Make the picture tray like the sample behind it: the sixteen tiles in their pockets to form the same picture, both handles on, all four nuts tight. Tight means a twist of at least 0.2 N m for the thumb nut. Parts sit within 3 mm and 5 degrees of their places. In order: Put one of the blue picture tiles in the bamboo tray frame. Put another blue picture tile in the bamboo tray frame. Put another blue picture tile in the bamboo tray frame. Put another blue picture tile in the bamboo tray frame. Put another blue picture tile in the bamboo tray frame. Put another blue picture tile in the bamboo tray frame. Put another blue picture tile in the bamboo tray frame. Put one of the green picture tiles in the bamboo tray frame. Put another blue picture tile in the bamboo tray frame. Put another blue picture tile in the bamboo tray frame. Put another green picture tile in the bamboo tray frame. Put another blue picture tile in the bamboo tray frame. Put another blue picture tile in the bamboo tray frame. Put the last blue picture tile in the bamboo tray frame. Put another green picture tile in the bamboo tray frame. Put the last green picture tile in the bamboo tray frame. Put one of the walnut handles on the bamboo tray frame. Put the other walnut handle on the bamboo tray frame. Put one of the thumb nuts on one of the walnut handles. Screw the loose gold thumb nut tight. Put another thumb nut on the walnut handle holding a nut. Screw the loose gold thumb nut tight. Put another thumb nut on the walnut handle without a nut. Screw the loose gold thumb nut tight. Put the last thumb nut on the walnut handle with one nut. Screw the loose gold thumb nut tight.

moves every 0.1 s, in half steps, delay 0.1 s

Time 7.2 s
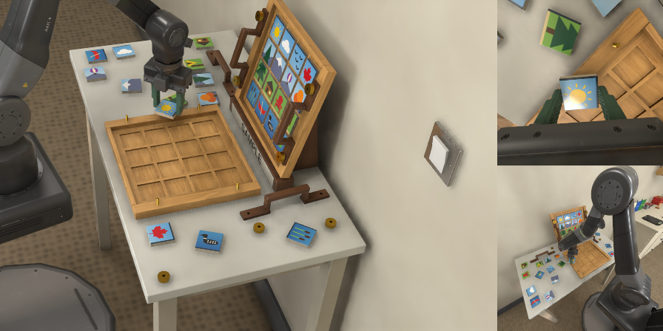C543 R474790609500600503595501470053e424656584

R591510485501432494500
R579516493501434494500
R562520496500442496500
R536524499502460496500
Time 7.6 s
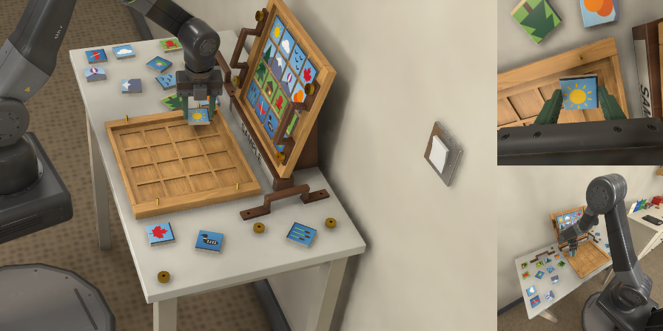C543 R492793606502600504598497520053e435662584

R512526499501478498500
R500516500501490498500
hold
hold
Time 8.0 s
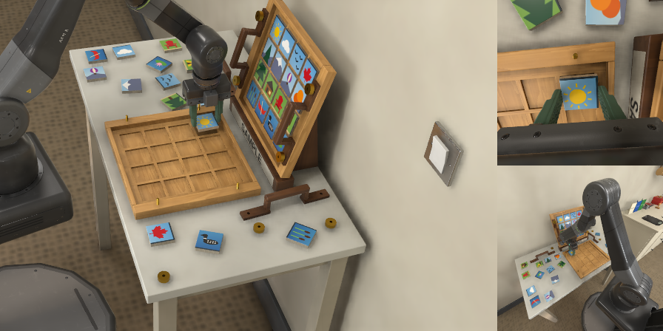C543 R495796606502600505594496535053e440665585

R498504499
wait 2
R501514498
R502522496
R500518496
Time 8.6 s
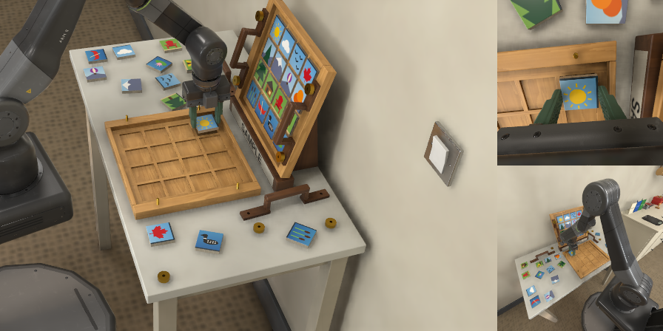C543 R495798606502600505594496534053e440666585

R497508496
R496506494
R494506493
R495504496497500501500
